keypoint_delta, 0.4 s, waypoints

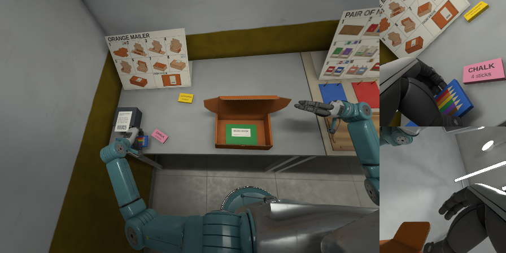R 313 592 302, -93 10 36, -26 -86 -43, 56, tips 14 11 124, 21 82 125, 4 82 125. L -363 765 260, -1 100 2, 3 2 -100, 52, tips 15 -11 124, 21 -77 125, 4 -78 125. Base. Camera 1648, -14 91 38, 99 15 0

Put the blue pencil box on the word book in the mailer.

R500500500501503502499496498t500500500i500500500m500500500 L654455505500501512504501486t501482498i500512498m500506499 B500500500
